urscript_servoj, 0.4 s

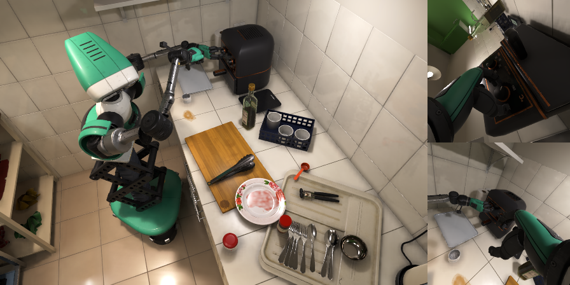R joints 123 8 -78 87 97 -52 40, 406 236 343, -5 38 -92, 59 75 28, 54, tips 15 12 124, 24 81 125, 6 82 126, -10 40 66, -22 39 59. L joints 149 112 -132 96 145 -28 -159, 540 560 205, 93 36 0, -36 93 0, 56, tips 15 -11 124, 24 -82 125, 6 -82 125, -10 -40 66, -22 -39 59. Torso joints 241. Base. Camera 572 -916 1123, -5 63 -77, 100 3 -4
servoj([2.1401, 0.1458, -1.3679, 1.5170, 1.6961, -0.9157, 0.6952]) # right
rq_move(111) # right
set_thumb([0.015, 0.012, 0.124]) # right
set_index([0.024, 0.081, 0.125]) # right
set_middle([0.006, 0.082, 0.126]) # right
set_ring([-0.010, 0.040, 0.066]) # right
set_little([-0.022, 0.039, 0.059]) # right
servoj([2.6085, 1.9622, -2.3029, 1.6778, 2.5331, -0.4945, -2.7814]) # left
rq_move(106) # left
set_thumb([0.015, -0.011, 0.124]) # left
set_index([0.024, -0.082, 0.125]) # left
set_middle([0.006, -0.082, 0.125]) # left
set_ring([-0.010, -0.040, 0.066]) # left
set_little([-0.022, -0.039, 0.059]) # left
set_torso([0.241])
set_base([0.000, 0.000, 0.0000])

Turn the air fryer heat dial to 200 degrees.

rq_move(112) # right
set_index([0.023, 0.081, 0.125]) # right
set_middle([0.006, 0.082, 0.125]) # right
set_ring([-0.010, 0.040, 0.065]) # right
set_little([-0.021, 0.039, 0.059]) # right
servoj([2.6097, 1.9625, -2.3042, 1.6776, 2.5317, -0.4962, -2.7840]) # left
rq_move(133) # left
set_thumb([0.015, -0.016, 0.124]) # left
set_index([0.024, -0.077, 0.125]) # left
set_middle([0.006, -0.078, 0.125]) # left
set_ring([-0.010, -0.040, 0.065]) # left
set_little([-0.021, -0.039, 0.060]) # left
set_base([0.000, 0.000, -0.0001])
